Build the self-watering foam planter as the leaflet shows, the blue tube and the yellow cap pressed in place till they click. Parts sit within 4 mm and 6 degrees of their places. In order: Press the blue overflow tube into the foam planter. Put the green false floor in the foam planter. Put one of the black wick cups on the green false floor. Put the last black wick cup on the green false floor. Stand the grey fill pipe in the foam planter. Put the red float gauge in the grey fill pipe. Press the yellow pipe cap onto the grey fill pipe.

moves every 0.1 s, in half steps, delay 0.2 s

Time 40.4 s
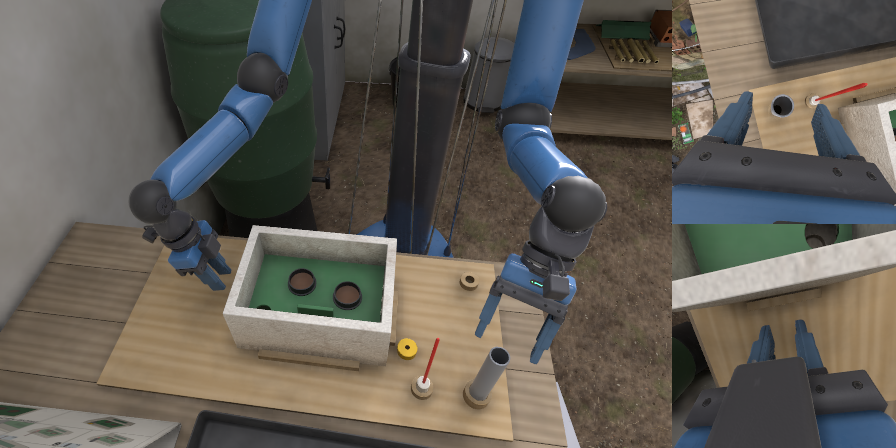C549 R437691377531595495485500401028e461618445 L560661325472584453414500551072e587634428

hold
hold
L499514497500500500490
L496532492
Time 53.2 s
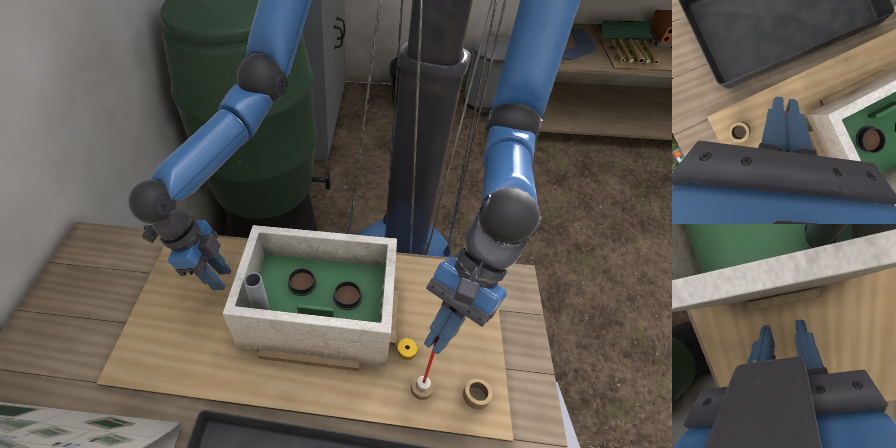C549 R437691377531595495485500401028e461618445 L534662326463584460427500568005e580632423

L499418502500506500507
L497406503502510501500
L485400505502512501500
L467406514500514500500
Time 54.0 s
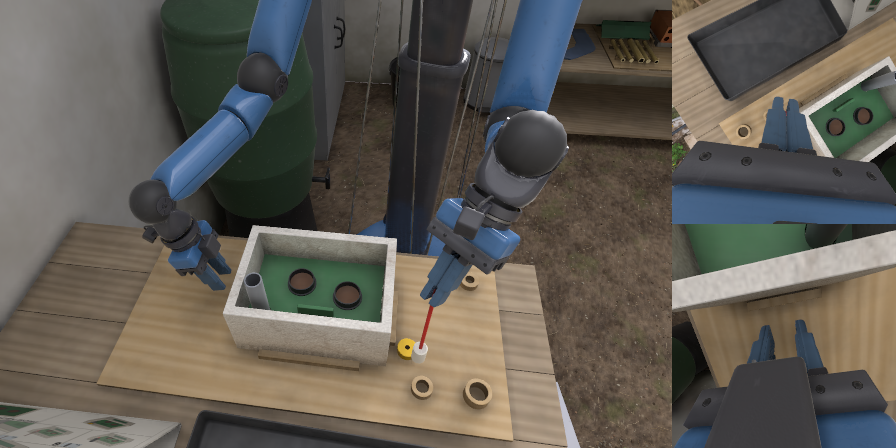C549 R437691377531595495485500401028e461618445 L527630329458584465435500576005e575626411

L406472543500518500500
L408472543500518500500
L408472543500518500500
L408472543502518501500
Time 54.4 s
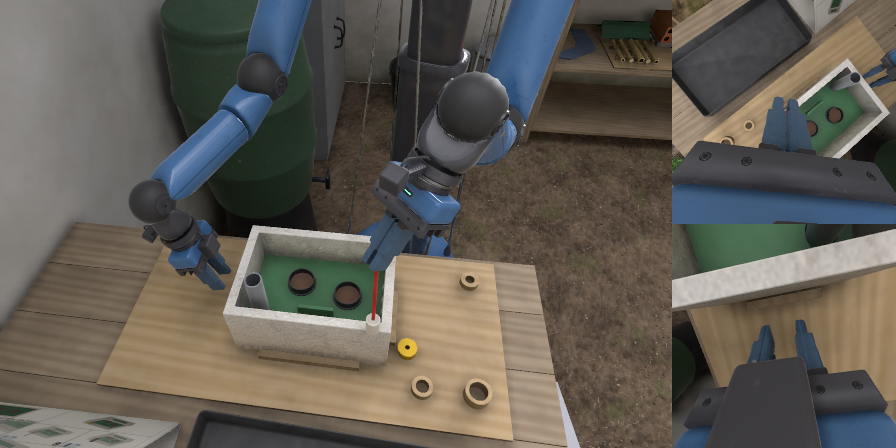C549 R437691377531595495485500401028e461618445 L504621339454584471447501585005e562622409

L408472543499516502500
L408472543499516502500
L408472543500516500500
L408472543500514500500
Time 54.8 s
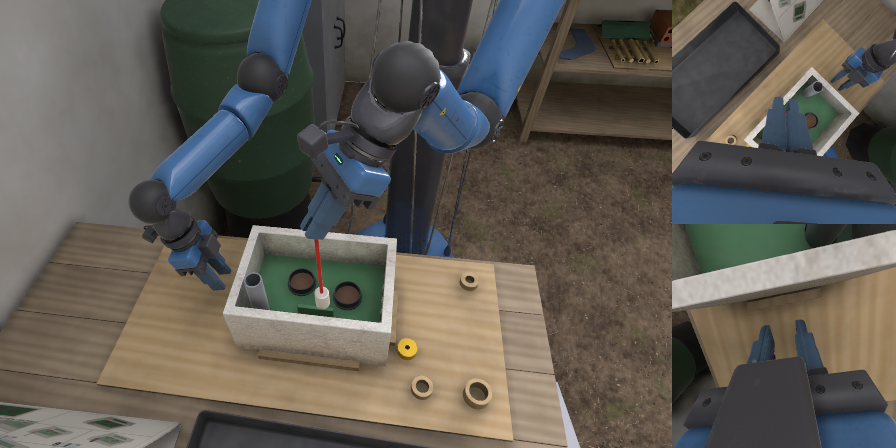C549 R437691377531595495485500401028e461618445 L483616348451584477459501591005e551616408

L413480541500512500500
L421492535499508502500
L444506526499506502500
L474518514
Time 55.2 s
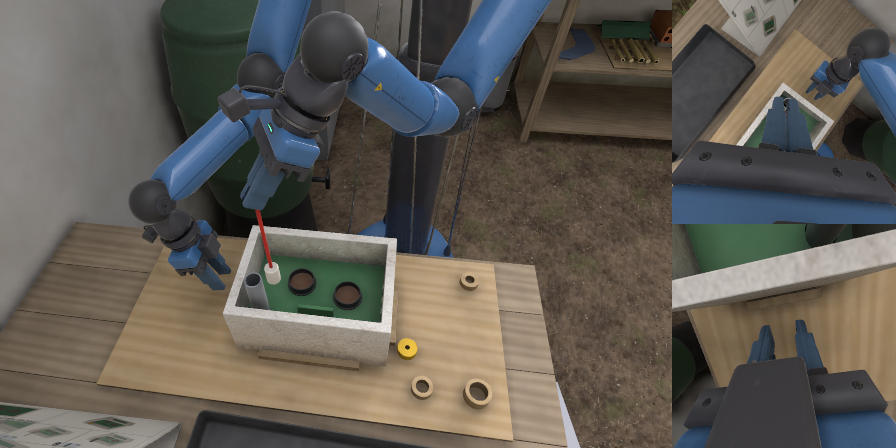C549 R437691377531595495485500401028e461618445 L463611357449584482468501595005e540609409

L492516504
hold
hold
L502500501
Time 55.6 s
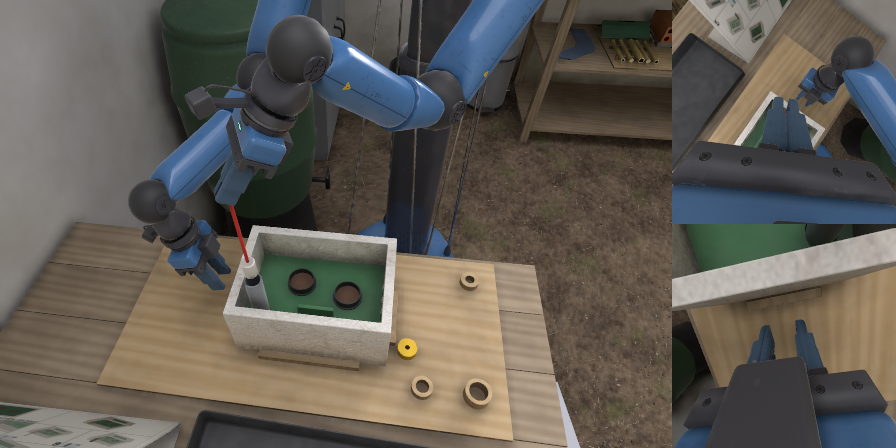C549 R437691377531595495485500401028e461618445 L457614359448584483470501595005e539609411

hold
L500504500
L501512498
L501518496
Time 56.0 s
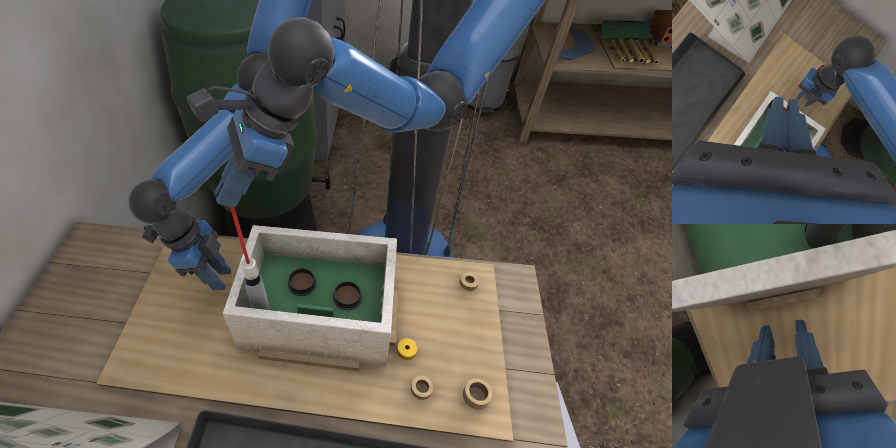C549 R437691377531595495485500401028e461618445 L457614359448584483470501595005e539610411

L503520499
L502532501
L500548500
L499566502
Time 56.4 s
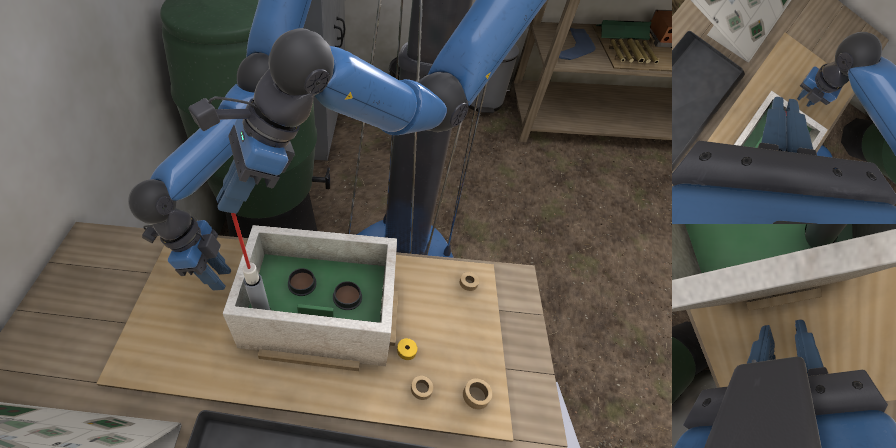C549 R437691377531595495485500401028e461618445 L457618359448584483470501595005e541612412

L499582502
L500592500
L500594500
L502594501
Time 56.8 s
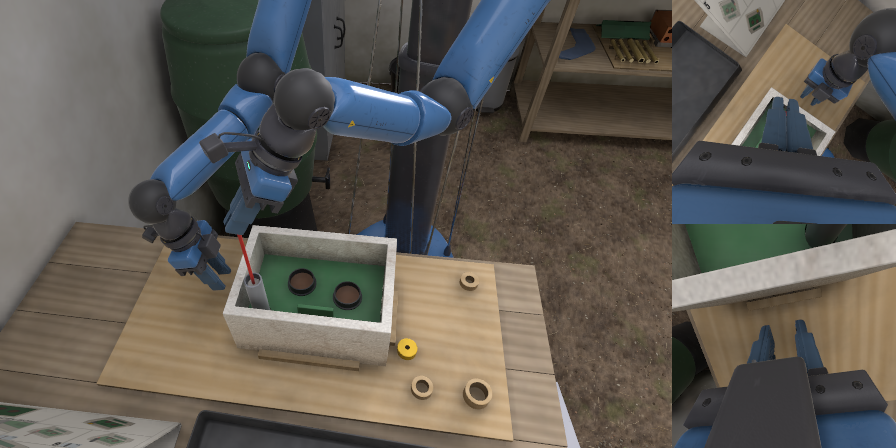C549 R437691377531595495485500401028e461618445 L457635359448584483470501595005e545617415

L502594501
L502576501
L502546501
L500522500
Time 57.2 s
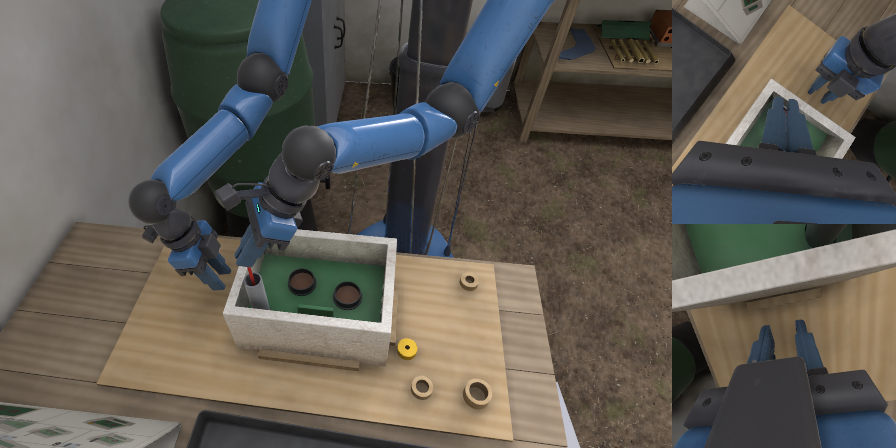C549 R437691377531595495485500401028e461618445 L457656359448584483470500595005e549620418

L500516500
L500512500
hold
L502502501
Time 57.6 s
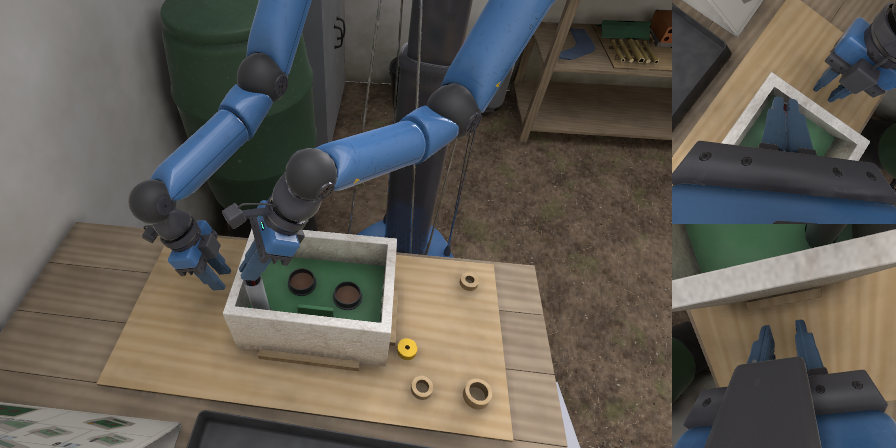C549 R437691377531595495485500401028e461618445 L457661359448584483470501595005e549621419

hold
hold
L500502500501500498540
L500502500501500498540
L502502501500500500540
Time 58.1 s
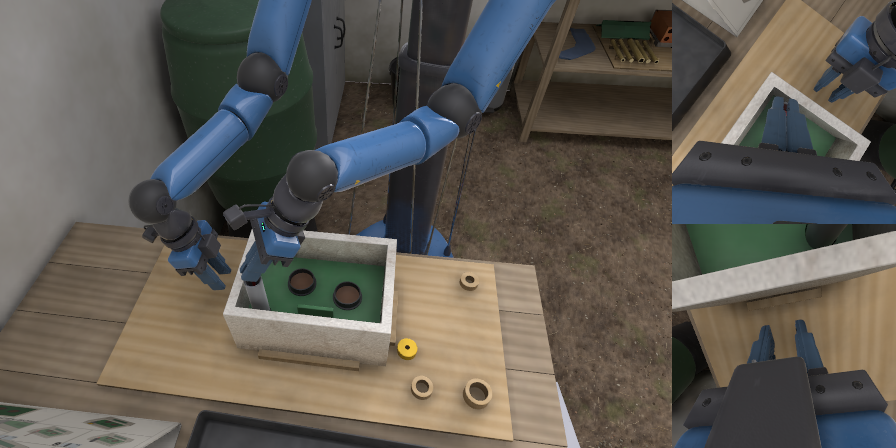C549 R437691377531595495485500401028e461618445 L457661359448584483470501595005e549621419

L502502501500500500540
L500498500500500500540
L499498502500500500536
hold
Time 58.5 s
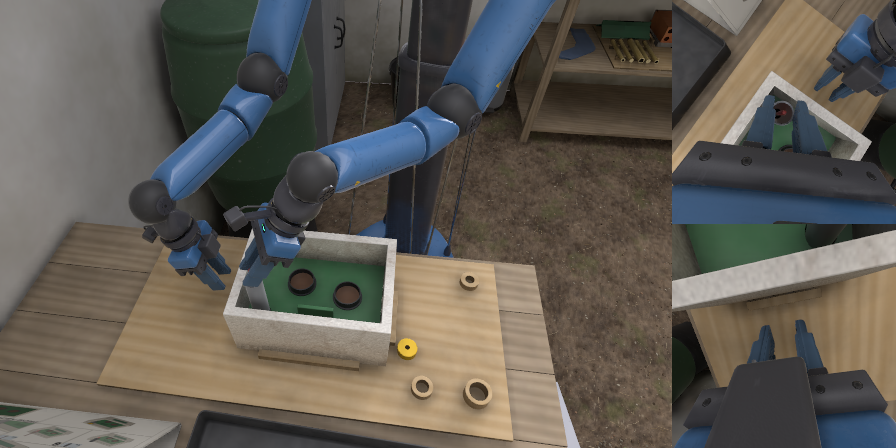C549 R437691377531595495485500401028e461618445 L457662359448584483470500595039e550621419

hold
hold
hold
hold
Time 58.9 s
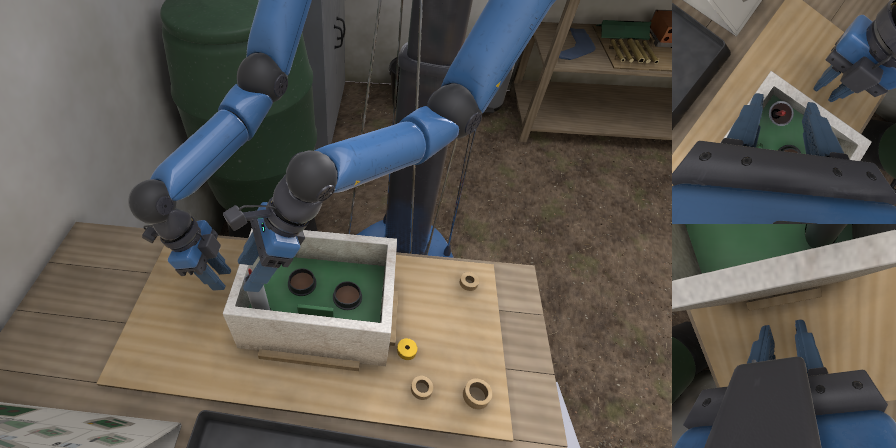C549 R437691377531595495485500401028e461618445 L457662359448584483470500595063e550621419

hold
L502494501
L506482502
L514468503
L523458502500502500500
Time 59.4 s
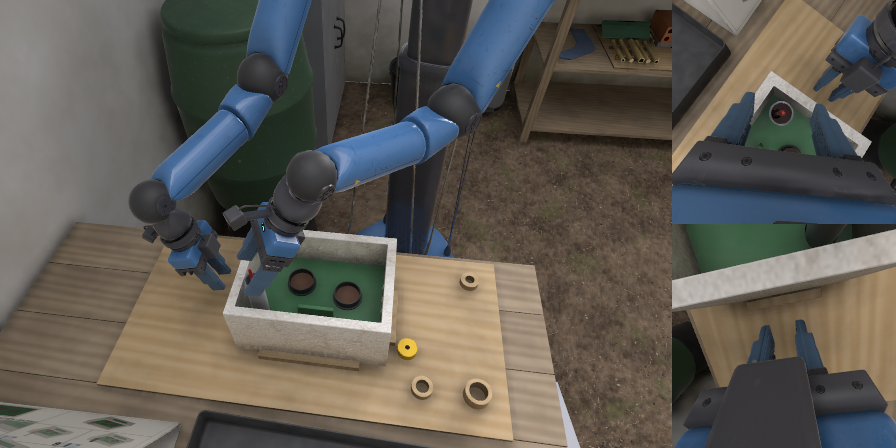C549 R437691377531595495485500401028e461618445 L457661359448584483470500595068e550621419

L539464497501504498500
L560484492501506498500
L578502486500508500500
L587514483501508498500
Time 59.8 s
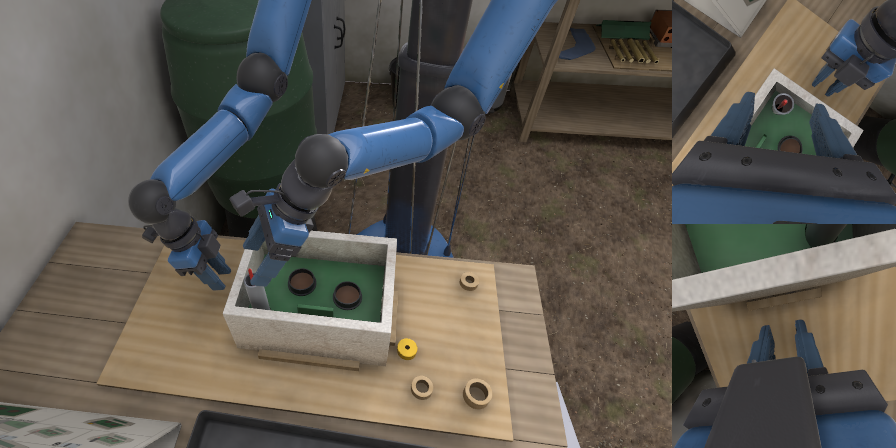C549 R437691377531595495485500401028e461618445 L464653359448584484472501596068e555623419

L592520480501510498500
L594522481501512498500
L594524481501514498500
L592524482501514498500
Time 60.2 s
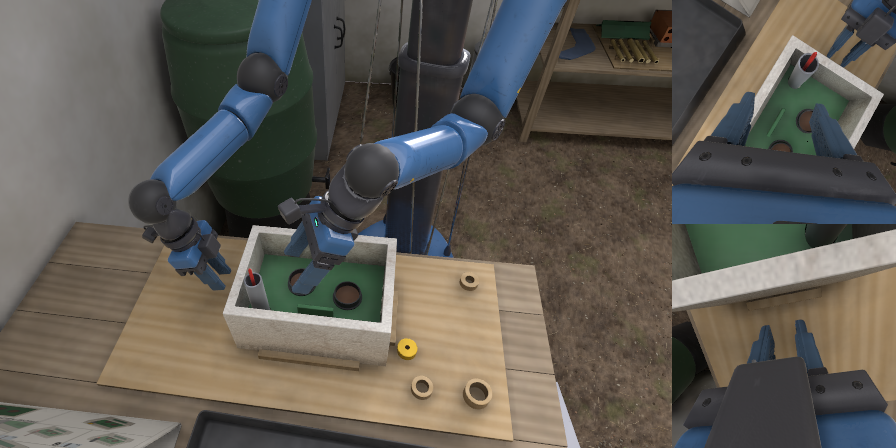C549 R437691377531595495485500401028e461618445 L484656355448584488479501598068e566628421

L590526481501514498500
L590528480501514498500
L592532480501514498500
L590536481501514498500
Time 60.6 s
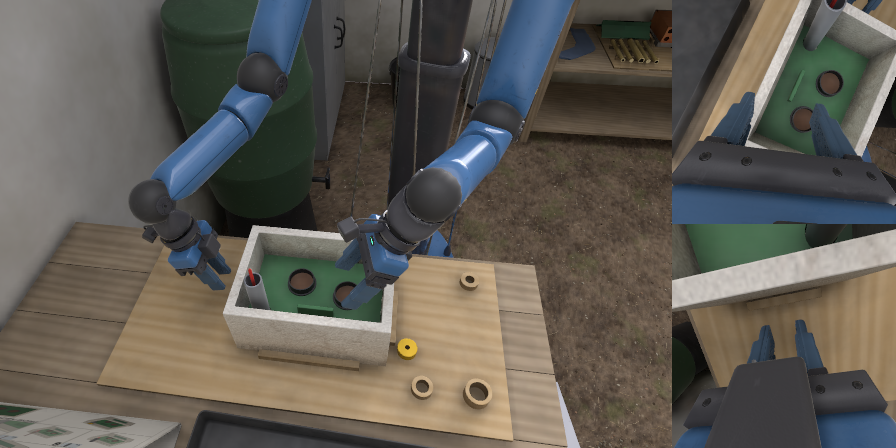C549 R437691377531595495485500401028e461618445 L505662351448585494490500599068e575631422

L585542482501514498500
L580550484501514498500
L567560486500512500500
L548570490498510499500
